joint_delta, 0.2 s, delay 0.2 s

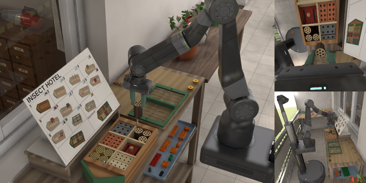R joints -27 24 98 -1 58 119, 454 125 1029, 0 -1 -100, 100 -4 0, 36. Torso joints 492. Base. Camera -94 1282 1995, 35 -74 -58, -90 -43 0

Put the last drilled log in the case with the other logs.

R406524490505486592464 B500500500
